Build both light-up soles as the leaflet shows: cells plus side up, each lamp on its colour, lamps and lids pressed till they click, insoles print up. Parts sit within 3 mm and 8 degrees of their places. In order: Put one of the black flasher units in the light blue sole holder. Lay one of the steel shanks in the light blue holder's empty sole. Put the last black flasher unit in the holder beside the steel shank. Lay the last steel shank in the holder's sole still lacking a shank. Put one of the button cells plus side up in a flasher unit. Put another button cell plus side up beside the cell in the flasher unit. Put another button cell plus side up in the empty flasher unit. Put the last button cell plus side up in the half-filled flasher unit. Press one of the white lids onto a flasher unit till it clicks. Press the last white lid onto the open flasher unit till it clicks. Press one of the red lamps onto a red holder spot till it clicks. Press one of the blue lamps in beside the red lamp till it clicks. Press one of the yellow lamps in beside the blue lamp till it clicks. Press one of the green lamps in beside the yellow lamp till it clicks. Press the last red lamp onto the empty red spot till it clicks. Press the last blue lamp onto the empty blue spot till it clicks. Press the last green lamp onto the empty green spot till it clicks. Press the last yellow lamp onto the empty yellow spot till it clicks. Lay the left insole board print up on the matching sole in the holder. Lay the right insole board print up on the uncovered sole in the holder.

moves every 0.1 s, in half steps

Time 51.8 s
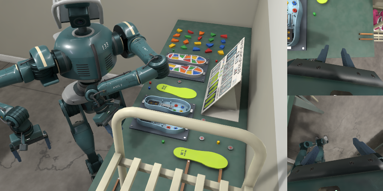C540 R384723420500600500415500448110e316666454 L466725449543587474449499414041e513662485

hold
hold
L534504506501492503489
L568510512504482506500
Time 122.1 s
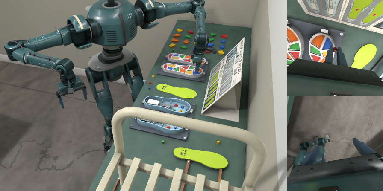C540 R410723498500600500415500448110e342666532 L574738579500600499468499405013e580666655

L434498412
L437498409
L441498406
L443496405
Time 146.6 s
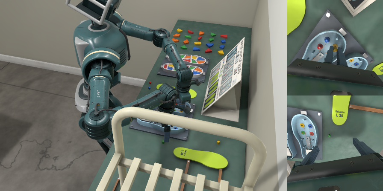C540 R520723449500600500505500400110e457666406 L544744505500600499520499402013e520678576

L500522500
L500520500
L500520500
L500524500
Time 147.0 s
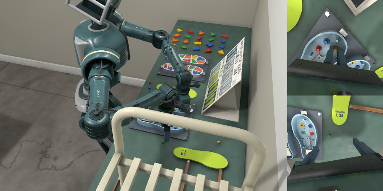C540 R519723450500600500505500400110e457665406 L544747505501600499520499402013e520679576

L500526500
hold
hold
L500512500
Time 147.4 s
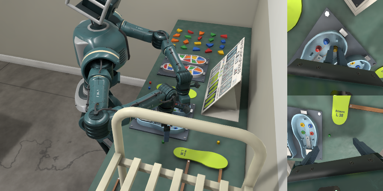C540 R519723450500600500505500400110e457665406 L544747505501600499520499402013e520680575

L500502500501500503510
L500500500501500503507
L498498499500500500500
hold
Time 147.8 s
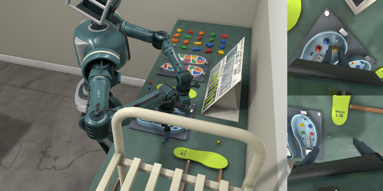C540 R520723449500600500505500400110e457666406 L544747505500600499520499402020e520680575

L502494501
L501470503e506476507
L500444511500502500500
L502444546500504500500
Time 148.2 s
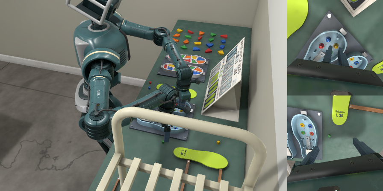C540 R520723449500600500505500400110e457666406 L544740507500600499519499402020e521676577

L506462583500504500506
L506484606500504500500
L504496612499504502500e509486614
L504502612499506502500
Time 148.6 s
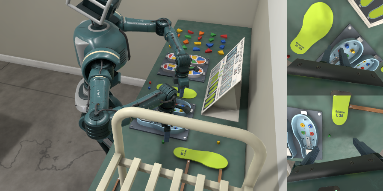C540 R520723449500600500505500400110e457666406 L545736529501600499516499401026e524672598

L505502615
L506504613502504501500
L506504613502506501500
L506504613502506501500e471494598
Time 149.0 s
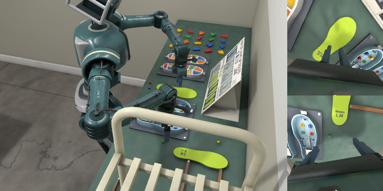C540 R520723449500600500505500400110e457666406 L546737553501600499512499401026e521671621

L505502615502504501500e466488592
L506502613500504500500
L504502610500506500500
L504502612502506501500
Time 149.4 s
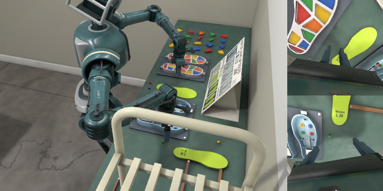C540 R520723449500600500505500400110e457666406 L547737577501600499508499400026e512670640

L503502614502504501500
L504502612500504500500e443488569
L506502613500506500500
L506502611
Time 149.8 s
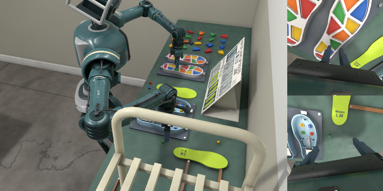C540 R520723449500600500505500400110e457666406 L547737601501600499504499400026e500668655

L504504612502504501500
L504502612502506501500
L506502613500506500500
L506502613500504500500
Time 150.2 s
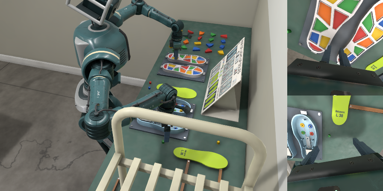C540 R520723449500600500505500400110e457666406 L548738624501600499501499400026e487669665

L503502614500504500500e454494526
L504502612502506501500e463490520
L504504612502506501500
L504504610500504500500
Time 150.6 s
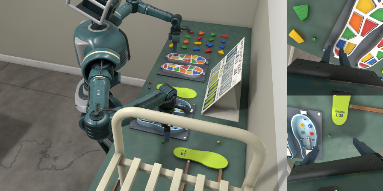C540 R520723449500600500505500400110e457666406 L549739648501600499497499400026e479668669

L505506608500504500500
L505522591501506498500
L503534567
L501528537
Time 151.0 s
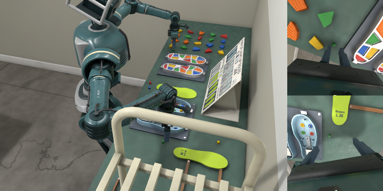C540 R520723449500600500505500400110e457666406 L549744666501600499494499400026e476670670

L500510511
hold
hold
L500518500
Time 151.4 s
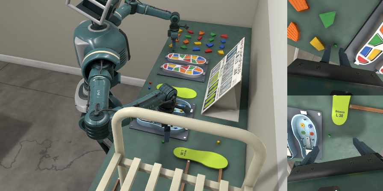C540 R520723449500600500505500400110e457666406 L549744666502600499494499400026e476670670

L501534498
L501538498502502501500
L500530500
L500518500500500500500
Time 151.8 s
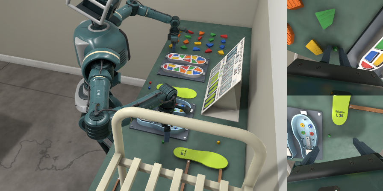C540 R520723449500600500505500400110e457666406 L549751666501600500493500400026e478672669

hold
hold
L500500500500500500474
hold
hold
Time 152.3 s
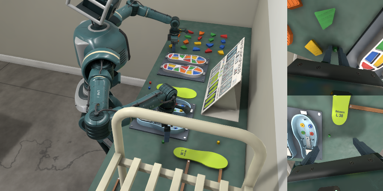C540 R520723449500600500505500400110e457666406 L550752666501600500494500400016e478673669

hold
hold
hold
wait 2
L500466494500502500500
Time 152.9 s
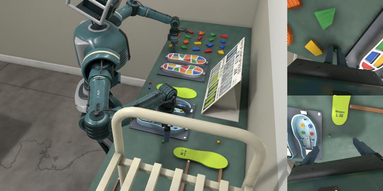C540 R520723449500600500505500400110e457666406 L549752666501600500494500400013e478673669

L498434482500506500500e486474508
L496428454500508500500e489470507
L493444425499508502500
L491468403499510502500
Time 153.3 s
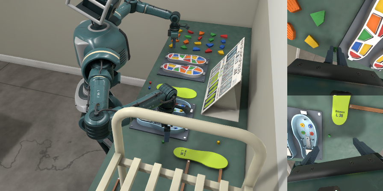C540 R520723449500600500505500400110e457666406 L549739657501600500489500401013e476668670

L490486392499510502500
L489498390500510500500
L491500390500510500500
L491500390498510499500e539498480
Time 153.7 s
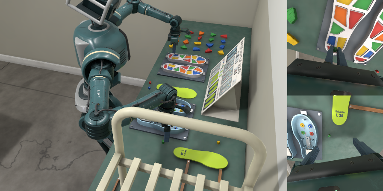C540 R520723449500600500505500400110e457666406 L547737634501600500481500402013e481668668

L489500390497510501500e542496477
L489500391499510502500e549496471
L489500391500510500500
L491498390500510500500
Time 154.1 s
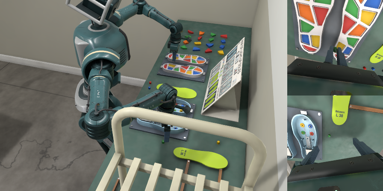C540 R520723449500600500505500400110e457666406 L545737611501600500474500403013e491667662

L491500390498510499500
L489500390498510499500
L489498390500510500500
L489498390500510500500e562498429
